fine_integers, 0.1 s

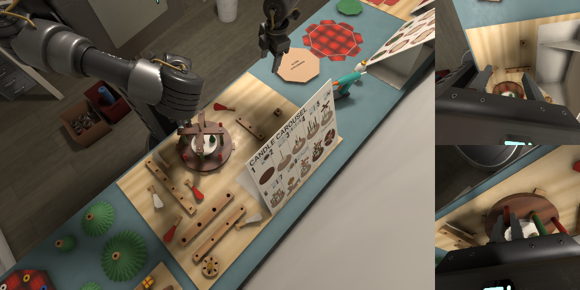R 279 -63 78, 20 -7 -98, 37 93 0, 13. L 449 240 280, 0 0 -100, 89 -45 0, 66. Base. Camera 712 -303 877, -31 28 -91, 77 63 -7
27933,-6313,7832,5558,28803,-531,1294,44921,24008,27986,26737,16408,-33,6551,0,0,0

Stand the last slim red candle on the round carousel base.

27941,-6300,7722,5562,28798,-534,2594,44948,24008,27978,26740,16409,-35,6551,1,0,0
